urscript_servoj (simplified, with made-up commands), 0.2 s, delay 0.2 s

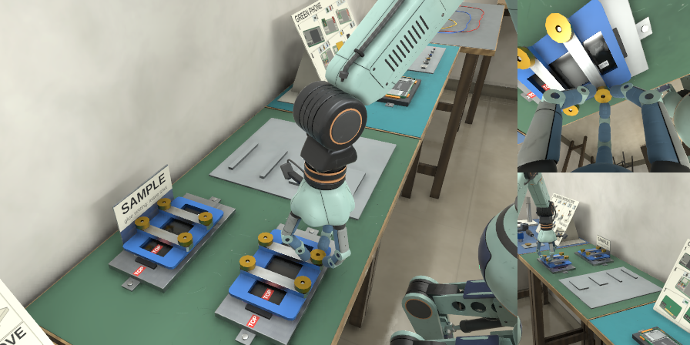R joints -47 18 110 -12 45 -157, 296 323 57, 0 -1 -100, -85 -52 0, 24, tips 0 -21 145, 17 10 144, -16 11 145. Torso joints 146. Base. Camera 137 805 554, 40 -73 -56, -88 -47 -2
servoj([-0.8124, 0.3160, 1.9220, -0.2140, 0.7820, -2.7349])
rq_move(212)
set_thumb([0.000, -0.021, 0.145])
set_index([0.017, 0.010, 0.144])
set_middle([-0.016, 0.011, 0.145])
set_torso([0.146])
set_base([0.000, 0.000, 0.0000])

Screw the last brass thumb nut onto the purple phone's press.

servoj([-0.8092, 0.3174, 1.9186, -0.2036, 0.7862, -2.9526])
rq_move(239)
set_thumb([0.000, -0.019, 0.144])
set_index([0.015, 0.008, 0.144])
set_middle([-0.012, 0.009, 0.144])
set_base([0.000, 0.000, 0.0001])
